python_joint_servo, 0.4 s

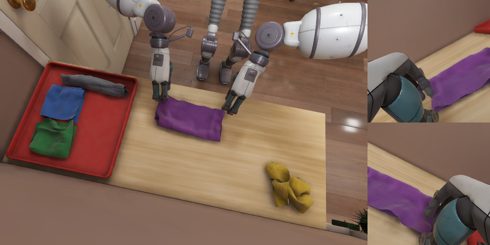R joints 74 72 -65 131 21 -59 80, 647 -273 44, 24 11 -96, 97 -8 23, 33, tips 21 31 153, 30 85 155, 6 84 154. L joints 125 33 -119 126 19 -67 113, 661 -33 61, 24 -18 -95, -95 14 -27, 30, tips 21 -33 153, 30 -83 154, 6 -84 155. Torso joints 402. Base. Camera 980 -177 765, -29 -1 -96, -14 99 3
right.servo_j([1.291, 1.262, -1.131, 2.288, 0.359, -1.025, 1.391])
right.gripper.move(0.033)
right.move_thumb(0.021, 0.031, 0.153)
right.move_index(0.030, 0.085, 0.155)
right.move_middle(0.006, 0.084, 0.154)
left.servo_j([2.179, 0.582, -2.073, 2.201, 0.334, -1.166, 1.968])
left.gripper.move(0.030)
left.move_thumb(0.021, -0.033, 0.153)
left.move_index(0.030, -0.083, 0.154)
left.move_middle(0.006, -0.084, 0.155)
torso.move(0.402)
base.move(0.000, 0.000, 0.000)

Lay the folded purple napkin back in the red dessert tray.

right.servo_j([1.391, 1.261, -1.117, 2.335, 0.482, -1.172, 1.366])
right.gripper.move(0.035)
right.move_middle(0.006, 0.085, 0.154)
left.servo_j([2.291, 0.627, -2.066, 2.232, 0.505, -1.135, 1.885])
left.gripper.move(0.032)
left.move_index(0.030, -0.084, 0.154)
